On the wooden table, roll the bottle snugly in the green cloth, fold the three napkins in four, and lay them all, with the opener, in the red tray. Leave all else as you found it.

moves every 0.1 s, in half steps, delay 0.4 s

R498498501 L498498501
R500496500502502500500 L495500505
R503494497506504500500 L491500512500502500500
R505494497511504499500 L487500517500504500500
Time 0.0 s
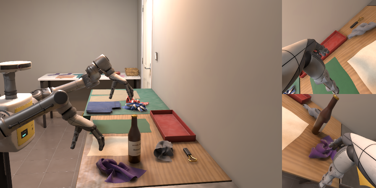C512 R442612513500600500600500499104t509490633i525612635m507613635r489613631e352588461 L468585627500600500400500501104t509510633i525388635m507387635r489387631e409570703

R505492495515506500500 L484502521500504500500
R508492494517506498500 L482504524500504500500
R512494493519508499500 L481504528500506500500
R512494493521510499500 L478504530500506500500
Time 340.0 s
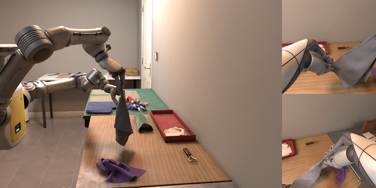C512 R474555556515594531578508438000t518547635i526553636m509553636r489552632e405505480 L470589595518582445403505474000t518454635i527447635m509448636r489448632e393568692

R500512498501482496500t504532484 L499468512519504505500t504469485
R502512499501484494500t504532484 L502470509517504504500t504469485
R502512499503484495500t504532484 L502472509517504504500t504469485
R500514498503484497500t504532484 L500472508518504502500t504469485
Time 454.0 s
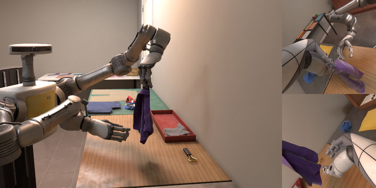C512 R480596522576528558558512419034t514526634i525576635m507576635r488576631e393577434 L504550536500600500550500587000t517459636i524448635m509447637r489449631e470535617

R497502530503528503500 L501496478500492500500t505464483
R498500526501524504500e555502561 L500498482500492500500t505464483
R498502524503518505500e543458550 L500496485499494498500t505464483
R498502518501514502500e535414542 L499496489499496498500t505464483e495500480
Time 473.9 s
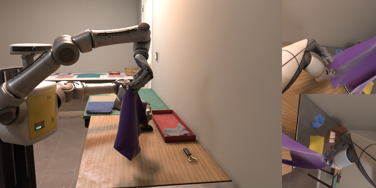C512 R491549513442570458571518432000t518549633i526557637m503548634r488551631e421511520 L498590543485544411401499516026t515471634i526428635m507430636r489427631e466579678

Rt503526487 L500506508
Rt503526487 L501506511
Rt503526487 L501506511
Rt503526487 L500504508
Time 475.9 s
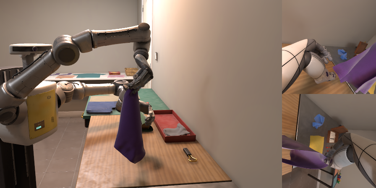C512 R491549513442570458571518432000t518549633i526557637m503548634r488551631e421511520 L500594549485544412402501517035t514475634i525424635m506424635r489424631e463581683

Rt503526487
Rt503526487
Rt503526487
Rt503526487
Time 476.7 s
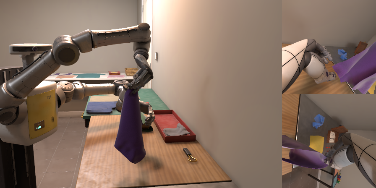C512 R491549513442570458571518432000t518549633i526557637m503548634r488551631e421511520 L500594549485544412402501517035t514475634i525424635m506424635r489424631e463581683

Rt503526487
Rt503526487
Rt503526487
Rt503526487
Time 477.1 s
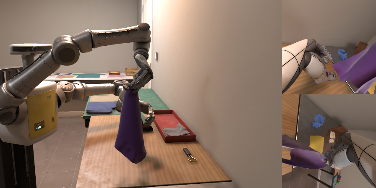C512 R491549513442570458571518432000t518549633i526557637m503548634r488551631e421511520 L500594549485544412402501517035t514475634i525424635m506424635r489424631e463581683

Rt503526487
Rt503526487
Rt503526487
Rt503526487
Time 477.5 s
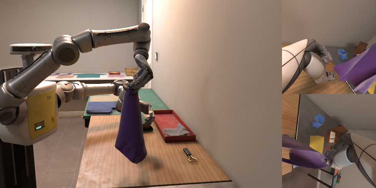C512 R491549513442570458571518432000t518549633i526557637m503548634r488551631e421511520 L500594549485544412402501517035t514475634i525424635m506424635r489424631e463581683

Rt503526487
Rt503526487
Rt503526487
Rt503526487
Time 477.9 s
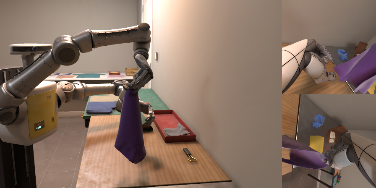C512 R491549513442570458571518432000t518549633i526557637m503548634r488551631e421511520 L500594549485544412402501517035t514475634i525424635m506424635r489424631e463581683

Rt503526487
Rt503526487
Rt503526487
Rt503526487
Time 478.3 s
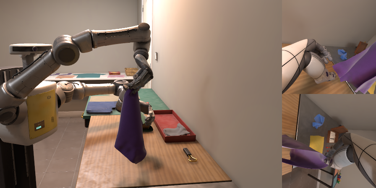C512 R491549513442570458571518432000t518549633i526557637m503548634r488551631e421511520 L500594549485544412402501517035t514475634i525424635m506424635r489424631e463581683

Rt503526487
Rt503526487
Rt503526487
Rt503526487
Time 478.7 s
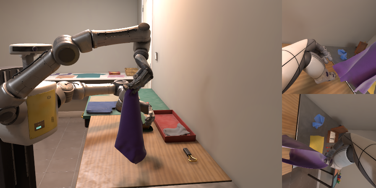C512 R491549513442570458571518432000t518549633i526557637m503548634r488551631e421511520 L500594549485544412402501517035t514475634i525424635m506424635r489424631e463581683

Rt503526487
Rt503526487
Rt503526487
Rt503526487
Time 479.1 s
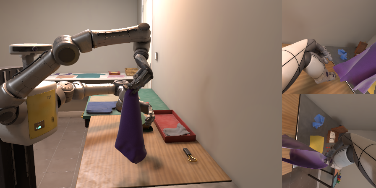C512 R491549513442570458571518432000t518549633i526557637m503548634r488551631e421511520 L500594549485544412402501517035t514475634i525424635m506424635r489424631e463581683

Rt503526487
Rt503526487
Rt503526487 L495498495
Rt503526487 L495498488e506494491
Rt503526487 L494498484e510494486
Rt503526487 L494498482e510504484
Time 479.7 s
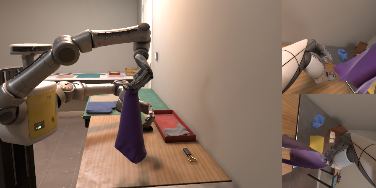C512 R491549513442570458571518432000t518549633i526557637m503548634r488551631e421511520 L500594549485544412402501517035t514475634i525424635m506424635r489424631e463581683

Rt503526487 L492498482e511510482
Rt503526487 L494498482
Rt503526487 L492498482
Rt503526487 L492498482
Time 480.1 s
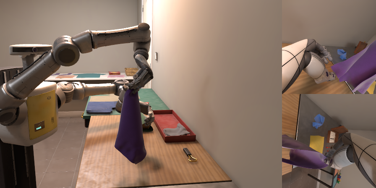C512 R491549513442570458571518432000t518549633i526557637m503548634r488551631e421511520 L499594546485544412402501517035t514475634i525424635m506424635r489424631e464580682

Rt503526487 L493498486
Rt503526487 L495498488
Rt503526487
Rt503526487
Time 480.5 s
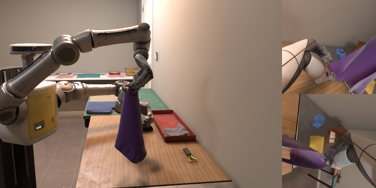C512 R491549513442570458571518432000t518549633i526557637m503548634r488551631e421511520 L498594542485544412402501517035t514475634i525424635m506424635r489424631e466581678

Rt503526487
Rt503526487
Rt503526487
Rt503526487 Lt500498500i500502500m500502500r500502500
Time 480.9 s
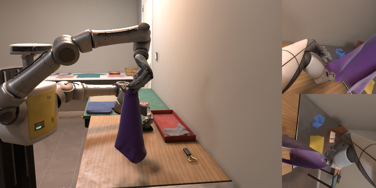C512 R491549513442570458571518432000t518549633i526557637m503548634r488551631e421511520 L497594541485544412402501517035t514475634i525424635m506424635r489424631e467582676

Rt503526487 L497500497t501495500i500505500m500505500r500505500
Rt503526487 L497500495m500505500r500505500
Rt503526487 L498500493t501496500i500505500m500505500r500505500
Rt503526487 L498502493t501496500i500505500m500505500r500505500
Rt503526487 Li500505500m500505500r500505500
Rt503526487 Lt501497500i500505500m500505500r500505500
Rt503526487 Lt501497500i500505500m500505500r500505500
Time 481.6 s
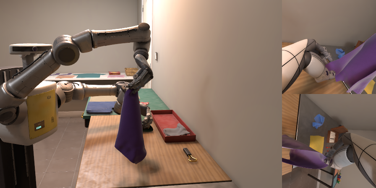C512 R491549513442570458571518432000t518549633i526557637m503548634r488551631e421511520 L497594540485544412402501517025t515470634i525429635m506429635r489428631e467583676

Rt503526487 Lt501496500i500505500m500505500r500505500
Rt503526487 Lt501496500i500505500m500505500r500506500
Rt503526487 Lt501496500i500505500m500505500r500506500
Rt503526487 Lt501496500i500506500m500505500r500506500
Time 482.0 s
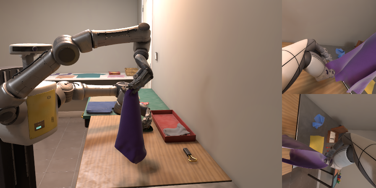C512 R491549513442570458571518432000t518549633i526557637m503548634r488551631e421511520 L497595540485544412402501517015t516467634i525435635m506435635r489435632e468583675

Rt503526487 Lt501496501i500505500m500504500
Rt503526487 Lt501496500i500506499m500506499r500505500
Rt503526487 Lt501495500i500505499m500505500r500504500
Rt503526487 Lt501494500m500504500
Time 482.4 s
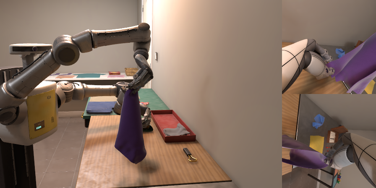C512 R491549513442570458571518432000t518549633i526557637m503548634r488551631e421511520 L497595540485544412402501517004t517462634i525441636m506442636r489442632e468583675

Rt503526487
Rt503526487 Lt501489497i498506498m500505498
Rt503526487 Lt503476491i496513495m499508496
Rt503526487 Lt504466484i494519491m499512493
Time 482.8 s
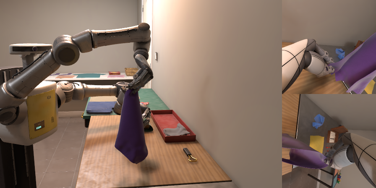C512 R491549513442570458571518432000t518549633i526557637m503548634r488551631e421511520 L497595540485544412402501517000t517460635i526446636m506447636r489448632e468583675

Rt503526487 Lt505464483i494519491
Rt503526487 Lt504466484
Rt503526487 Lt504467484
Rt503526487 Lt504468484
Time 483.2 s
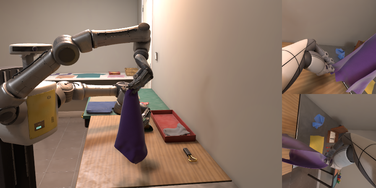C512 R491549513442570458571518432000t518549633i526557637m503548634r488551631e421511520 L497595540485544412402501517000t517458635i526446636m506447637r489448632e468583675

Rt503526487 Lt504468484i494521490
Rt503526487 Lt504468484
Rt503526487 Lt504468484
Rt503526487 Lt504468484
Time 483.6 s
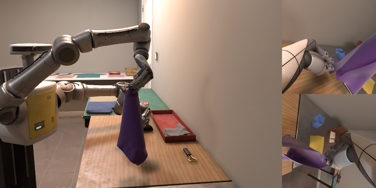C512 R491549513442570458571518432000t518549633i526557637m503548634r488551631e421511520 L497595540485544411402501517000t518455635i526445636m509447636r489448632e467583675

Rt503526487 Lt504468484
Rt503526487 Lt504468484
Rt503526487 Lt504468484
Rt503526487 Lt504468484
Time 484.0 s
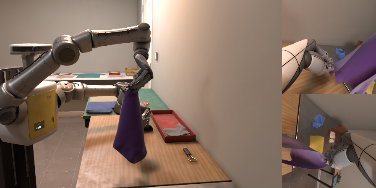C512 R491549513442570458571518432000t518549633i526557637m503548634r488551631e421511520 L497595540485544412402501517000t518455635i526445636m509448636r489448632e468583675

Rt503526487 Lt504468484
Rt503526487 Lt504468484
Rt503526487 Lt504468484
Rt503526487 Lt504468484
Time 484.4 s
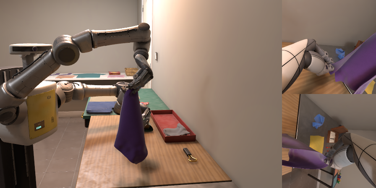C512 R491549513442570458571518432000t518549633i526557637m503548634r488551631e421511520 L497595540485544412402501517000t518455635i526445636m509448636r489448632e468583675

Rt503526487 Lt504468484
Rt503526487 Lt504468484
Rt503526487 Lt504468484
Rt503526487 Lt504468484
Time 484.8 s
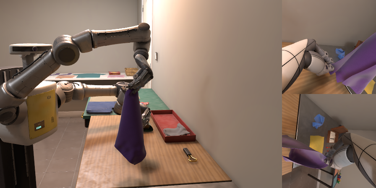C512 R491549513442570458571518432000t518549633i526557637m503548634r488551631e421511520 L497595540485544412402501517000t518455635i526445636m509448636r489448632e468583675

Rt503526487 Lt504468484
Rt503526487 Lt504468484
Rt503526487 Lt504468484
Rt503526487 Lt504468484
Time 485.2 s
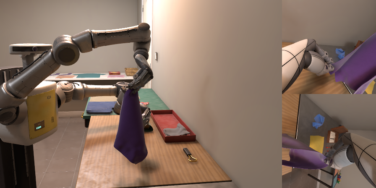C512 R491549513442570458571518432000t518549633i526557637m503548634r488551631e421511520 L497595540485544412402501517000t518455635i526445636m509448636r489448632e468583675

Rt503526487 Lt504468484
Rt503526487 Lt504468484
Rt503526487 Lt504468484
Rt503526487 Lt504468484
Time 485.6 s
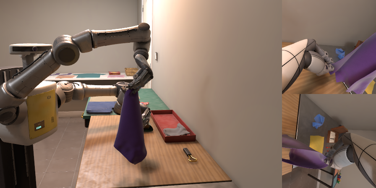C512 R491549513442570458571518432000t518549633i526557637m503548634r488551631e421511520 L497595540485544412402501517000t518455635i526445636m509448636r489448632e468583675

Rt503526487 Lt504468484
Rt503526487 Lt504468484
Rt503526487 Lt504468484
Rt503526487 Lt504468484
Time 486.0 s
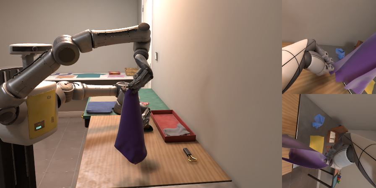C512 R491549513442570458571518432000t518549633i526557637m503548634r488551631e421511520 L497595540485544412402501517000t518455635i526445636m509448636r489448632e468583675

Rt503526487 Lt504468484
Rt503526487 Lt504468484
Rt503526487 Lt504468484
Rt503526487 Lt504468484
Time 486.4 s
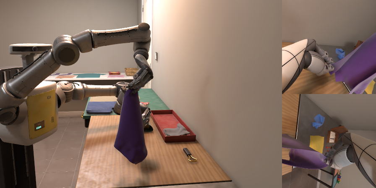C512 R491549513442570458571518432000t518549633i526557637m503548634r488551631e421511520 L497595540485544412402501517000t518455635i526445636m509448636r489448632e468583675

Rt503526487 Lt504468484
Rt503526487 Lt504468484
Rt503526487 Lt504468484
Rt503526487 Lt504468484
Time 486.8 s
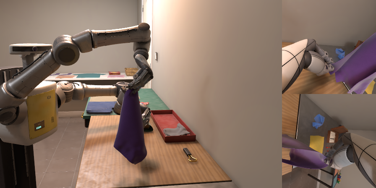C512 R491549513442570458571518432000t518549633i526557637m503548634r488551631e421511520 L497595540485544412402501517000t518455635i526445636m509448636r489448632e468583675

Rt503526487 Lt504468484
Rt503526487 Lt504468484
Rt503526487 Lt504468484
R495498497500500498500t503526487 L498494501502500500500t504468484
